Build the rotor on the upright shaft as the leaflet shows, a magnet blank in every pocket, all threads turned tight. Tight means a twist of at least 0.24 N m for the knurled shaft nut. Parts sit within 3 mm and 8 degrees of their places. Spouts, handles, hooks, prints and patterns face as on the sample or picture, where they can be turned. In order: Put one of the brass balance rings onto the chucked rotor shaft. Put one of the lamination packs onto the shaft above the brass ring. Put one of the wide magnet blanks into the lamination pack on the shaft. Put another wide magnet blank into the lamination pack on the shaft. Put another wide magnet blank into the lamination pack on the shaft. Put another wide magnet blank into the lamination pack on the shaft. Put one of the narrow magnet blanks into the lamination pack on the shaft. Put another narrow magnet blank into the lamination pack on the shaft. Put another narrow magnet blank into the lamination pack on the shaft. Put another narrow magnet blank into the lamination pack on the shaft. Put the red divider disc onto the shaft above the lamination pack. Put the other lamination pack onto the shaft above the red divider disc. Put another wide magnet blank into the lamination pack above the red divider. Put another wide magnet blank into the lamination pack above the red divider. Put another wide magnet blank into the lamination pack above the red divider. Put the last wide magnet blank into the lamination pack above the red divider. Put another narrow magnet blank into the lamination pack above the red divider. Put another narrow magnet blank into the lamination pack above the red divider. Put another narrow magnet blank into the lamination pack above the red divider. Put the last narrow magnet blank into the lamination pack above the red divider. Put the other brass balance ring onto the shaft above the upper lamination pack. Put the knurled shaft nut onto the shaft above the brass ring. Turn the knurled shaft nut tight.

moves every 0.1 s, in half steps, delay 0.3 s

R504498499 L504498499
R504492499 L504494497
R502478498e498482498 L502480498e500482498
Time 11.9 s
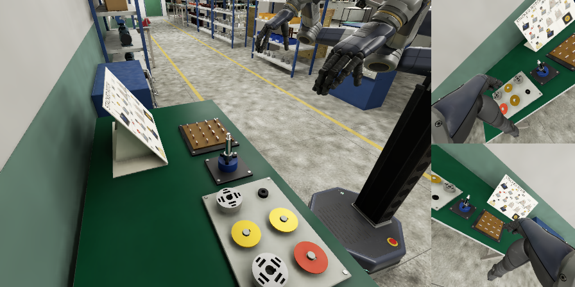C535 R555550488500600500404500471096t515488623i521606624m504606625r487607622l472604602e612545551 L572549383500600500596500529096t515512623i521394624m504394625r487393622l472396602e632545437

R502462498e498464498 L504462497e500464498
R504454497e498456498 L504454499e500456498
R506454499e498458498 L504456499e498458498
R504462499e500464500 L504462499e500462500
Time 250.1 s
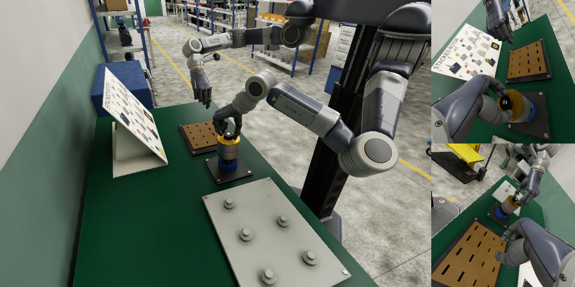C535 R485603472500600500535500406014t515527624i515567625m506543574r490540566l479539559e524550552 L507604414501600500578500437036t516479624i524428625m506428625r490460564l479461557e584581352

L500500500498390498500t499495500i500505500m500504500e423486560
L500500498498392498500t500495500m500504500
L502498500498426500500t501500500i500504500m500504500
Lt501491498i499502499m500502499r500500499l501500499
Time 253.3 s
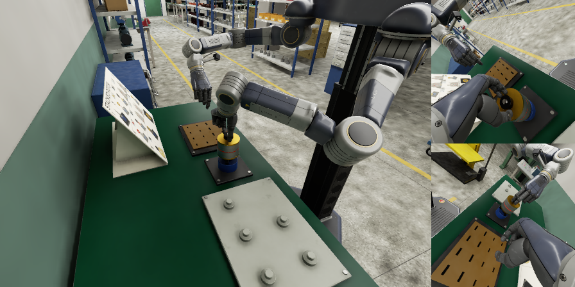C535 R485603472500600500535500406014t515527624i515567625m506543574r490540566l479539559e524551552 L507604413500600499523499403037t516479624i524427625m506427625r491460564l479461557e575572352

L502498500500396500500
L502500500500394500500
L502500500500394500500
L502500500498394500500t499497500i500503500m500503500e438498551
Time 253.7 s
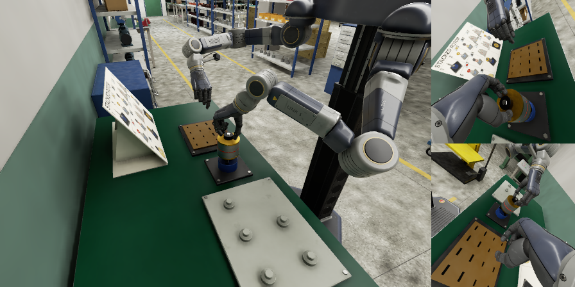C535 R485603472500600500535500406014t515527624i515567625m506543574r490540566l479539559e524550552 L507604414500600500585500447037t516479624i524427625m506427625r491460565l479461559e584581352

L502500500498390498500t499496500i500505500m500504500e425486559
L500498498498394498500t500496500m500504500
L502498500498430498500t500496500i500504500m500504500
L504500499498476498500i500501500m500501500
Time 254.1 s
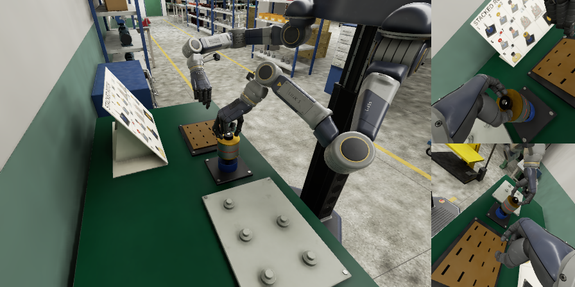C535 R485603472500600500535500406014t515527624i515567625m506543574r490540566l479539559e524551551 L507604414500600501598500522036t515479624i524428625m506428625r491460565l479461560e576584360

L504500497498536498500t502482495i499508498m500508497r500500499l500499498e517496469
L504500497500584500500t504467488i498515495m500516493r500500497l501500497
L503500495500606500500t504464484i498517494m500517492l501500497e566496424
L503500495500612500500t502465486i497517494m499517493r499500497l501499497
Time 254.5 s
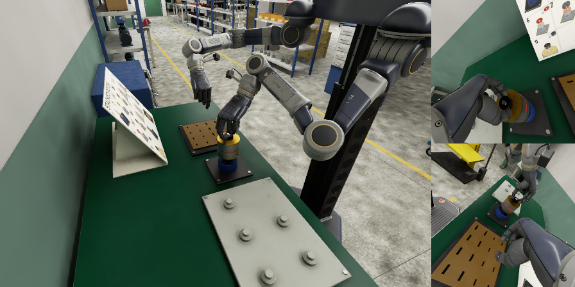C535 R485603472500600500535500406014t515527624i515567625m506543574r490540566l479539559e524550551 L507604414500600501574500567028t515475624i524433625m506431625r491460565l479461560e567583371

L502498498500612500500t501468487i497516495m499516494r499500497l500500498
L502500498500608500500t500472490i498514496m499515495r500500497l500500498
L501500496502606502500t499477492i499511497m500511496r500499497l500500498e517472467
L499500496502604502500t498482495i499508498m501508498l500499498
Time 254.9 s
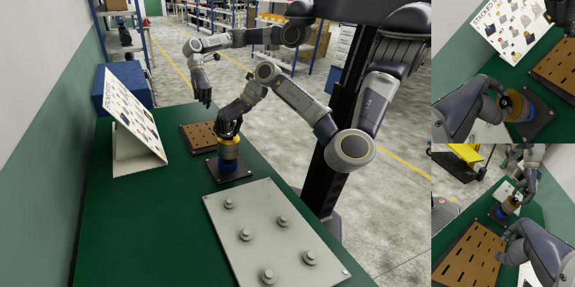C535 R485603472500600500535500406014t515527624i515567625m506543574r490540566l479539559e524550552 L507604414501600500600499502024t517473624i524434625m506433624r490460562l479461556e579582357

L499500496502604502500t497488497i499506499m501506499r500499497l500499498
L500500498500606500500t496491498i499504499m501505499l500499498
L500500498500608500500t496494498i499503499m500504498r500499498
L500500498502610500500t496492498i499504499m500505498l500499499
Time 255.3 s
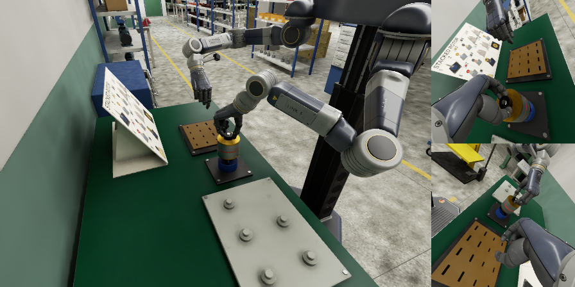C535 R485603472500600500535500406014t515527624i515567625m506543574r490540566l479539559e524551551 L508604414501600500578499438024t517473624i524434625m505433625r490459559l479460554e583577349

L500500498502612500500t498496499i500502499m500502499e417450550
L500500500502614500500t501500500i500501500m500500501r500501501l500500501
L498498500502588500500t500501500i500499500m500499500
L500498502502544500500t500503500i500498500m500498500
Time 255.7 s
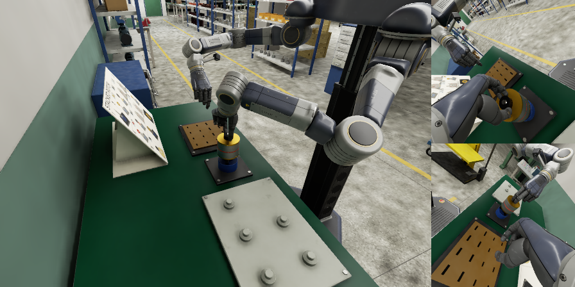C535 R485603472500600500535500406014t515527624i515567625m506543574r490540566l479539559e524551551 L508604414500600499502499400026t516474624i524433625m506432625r490458556l478459551e571570354

L502498500500492500500t499504500i500497500m500496500
L504498497498442500500i500497500m500496500e540522461
L506498497500410500500i500497500r500500502l500501501
L506498499500402500500t499501500l501502503e572540447
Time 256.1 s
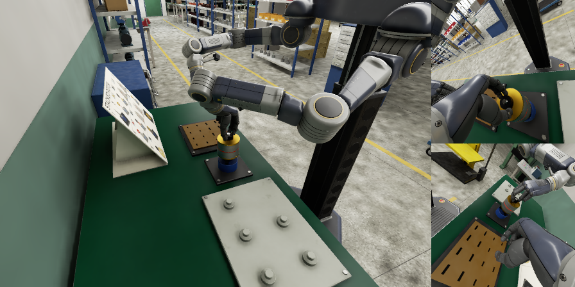C535 R485603472500600500535500406014t515527624i515567625m506543574r490540566l479539559e524550551 L507604414500600500445501417030t517476624i524431625m506431625r490459557l478459552e558562364

L502498500500402500500r500499504l500501502
L502500502500402500500t499500500r500500504l501502503
L502500502502400502500l501501503e558528474
L502498502502400502500r500500502
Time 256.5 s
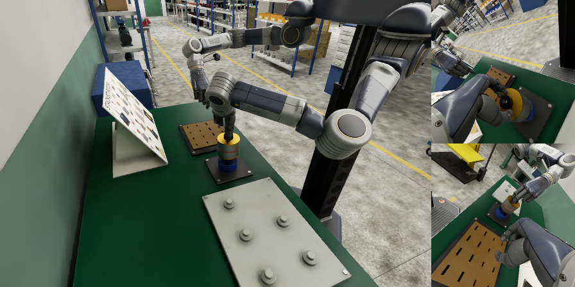C535 R485603472500600500535500406014t515527624i515567625m506543574r490540566l479539559e524550552 L507604413500600500489500401037t516479624i524428625m506427625r490459558l478460553e570569355

L504498499500402500500t500495500i500505500m500505500r500501504l500499503
L504498499500402500500
L500498500502422500500t500495500i500505500m500505500
L500498500500462500500t499500500i499500500m500501500
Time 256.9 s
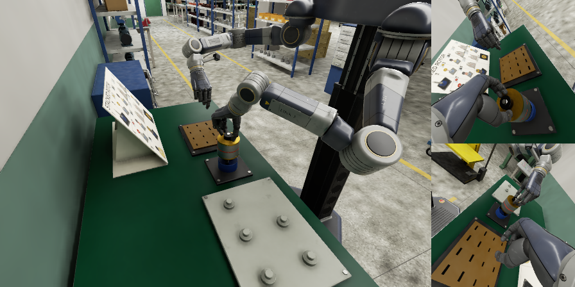C535 R485603472500600500535500406014t515527624i515567625m506543574r490540566l479539559e524551552 L507605414500600500566500425037t515480624i524427625m506427625r490459563l479462557e583575349

L502498500500512500500t501484496i499507498m499507497r500500498l500500499
L502500500500560500500t504468488i498514495m499514494r500500497l500500497
L502500498500590500500t505462484i498518494m499517493l501500497
L502498498500598500500t504465485i498516495r500500497
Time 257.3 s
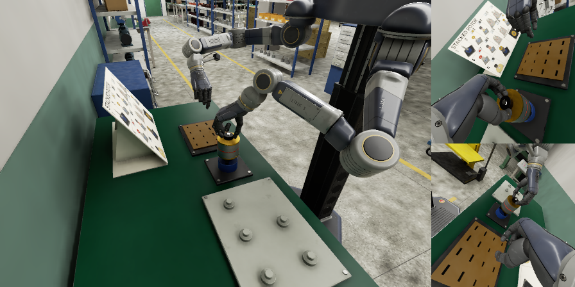C535 R485603472500600500535500406014t515527624i515567625m506543574r490540566l479539559e524551551 L507604414500600501595500468029t515476625i524432625m507432625r490460566l479461559e583579351

L500498500500600500500t503466486i497518495r500500497l501499498
L500498502500600502500t502469488i497517495m500515494l500499498
L500498502502600502500t501474491i498514496m501512496r500500497l500500498e436466529
L502500500502600500500t500480493i499510497m501509497l500500498
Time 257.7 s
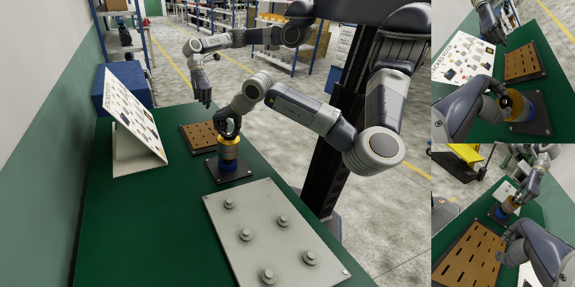C535 R485603472500600500535500406014t515527624i515567625m506543574r490540566l479539559e524551551 L508605413501600500563499422024t516472624i524433625m505433624r491460563l479461556e582575349

L502500500500600500500t500489498i499505499m500505499r500500499l500500499
L502500502500600500500t500499500i499500500m499501500r500500502l500500501
L502498502500576500500t500501500i500499500m499499499r500500502e444460550
L502498500500538500500t500502500i500498500m500498500
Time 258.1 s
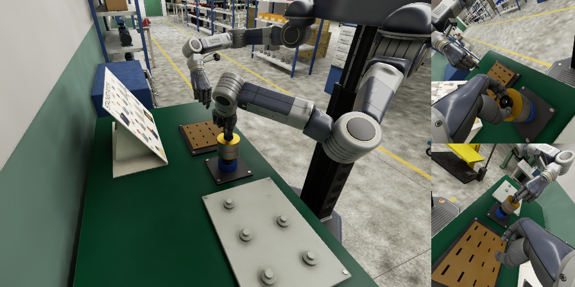C535 R485603472500600500535500406014t515527624i515567625m506543574r490540566l479539559e524551551 L507605413500600500503500400025t517473624i524433625m506433625r491460560l479460554e569568354

Lt499502500i500497500m500496500
Lt498505500i500495500m500496500r500500501l500500501
Lt498504500i500496500m501497500r500500502l500500502
Lt498502500i500499500r499499503
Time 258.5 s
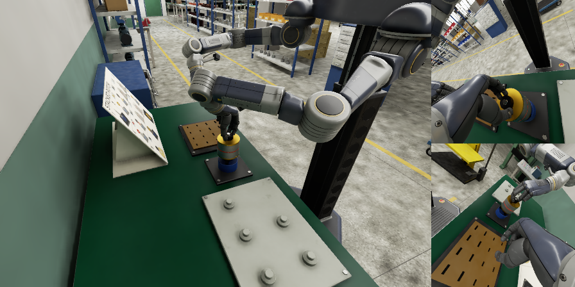C535 R485603472500600500535500406014t515527624i515567625m506543574r490540566l479539559e524551552 L507604414500600501444501417030t518476624i524431625m505432625r491460561l479460554e558561364

L504500499500492500500t499500500r499499503l500500502
L504500499498456500500r500500502
L502500498498418498500r500500502l500500502
L504498497500400500500e570538444
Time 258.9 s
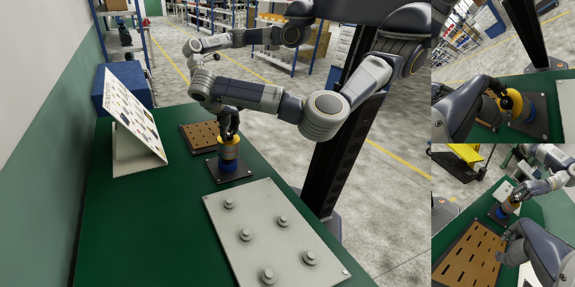C535 R485603472500600500535500406014t515527624i515567625m506543574r490540566l479539559e524551552 L507604414500600501444501417038t516480624i524427625m506428625r490460563l479460556e558561364

L504498497500396502500
L504498499500396500500l501501501
L502498502500396500500e559524468
L502500502500398500500e548530486
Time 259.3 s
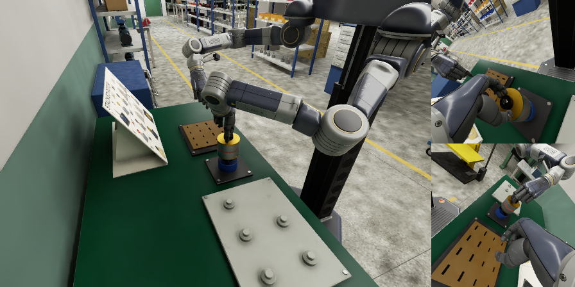C535 R485603472500600500535500406014t515527624i515567625m506543574r490540566l479539559e524551552 L507605414500600499491499400037t515480624i524428625m506428625r490460566l478460558e568567355

L504500501500400500500e534542507
L502498502500400500500
L502498500500400500500
L502500500500398500500
